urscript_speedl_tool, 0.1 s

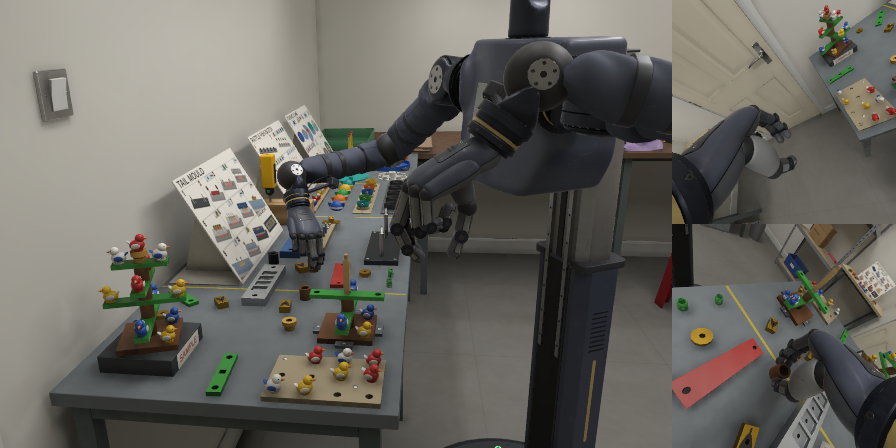R -73 515 1285, 0 100 0, 32 0 -95, 19, tips 16 28 124, 23 63 125, 6 63 125, -10 41 57, -21 41 52. L 111 242 640, 0 100 0, 100 0 1, 28, tips 14 -25 125, 23 -68 125, 6 -68 125, -10 -40 66, -21 -39 60. Base. Camera 1374, -1 31 95, 100 3 0

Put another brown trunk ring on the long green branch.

speedl(in_tool([0.006, 0.196, -0.137, 0.02, -0.01, 0.34]), a=5) # right
rq_move(243) # right
set_thumb([0.000, 0.000, 0.000]) # right
set_index([0.000, 0.000, 0.000]) # right
set_middle([0.000, 0.000, 0.000]) # right
set_ring([0.000, 0.000, 0.000]) # right
set_little([0.000, 0.000, 0.000]) # right
speedl(in_tool([0.000, 0.000, 0.000, 0.00, 0.00, 0.00]), a=5) # left
rq_move(181) # left
set_thumb([0.000, 0.000, 0.000]) # left
set_index([0.000, 0.000, 0.000]) # left
set_middle([0.000, 0.000, 0.000]) # left
set_ring([0.000, 0.000, 0.000]) # left
set_little([0.000, 0.000, 0.000]) # left
set_base([0.000, 0.000, 0.00])
